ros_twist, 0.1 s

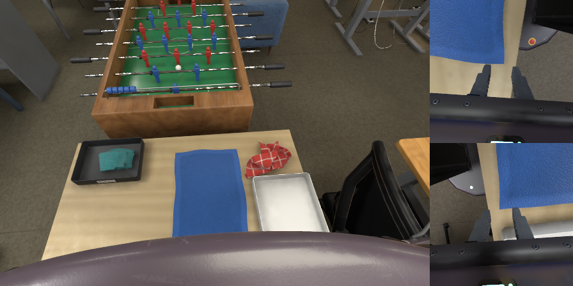R 102 -116 71, 5 0 -100, 100 0 5, 34. L 104 133 70, 5 0 -100, -100 1 -5, 33. Base. Camera 120 -5 815, 53 -4 -85, -7 -100 0

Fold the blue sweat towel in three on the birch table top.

right_twist: {linear: {x: 0.011, y: -0.013, z: -0.078}, angular: {x: 0.02, y: 0.00, z: 0.04}}
right_gripper: {position: 0.034}
left_twist: {linear: {x: 0.007, y: -0.012, z: -0.079}, angular: {x: 0.00, y: 0.00, z: 0.04}}
left_gripper: {position: 0.033}
cmd_vel: {linear: {x: 0.001, y: -0.004}, angular: {z: 0.00}}
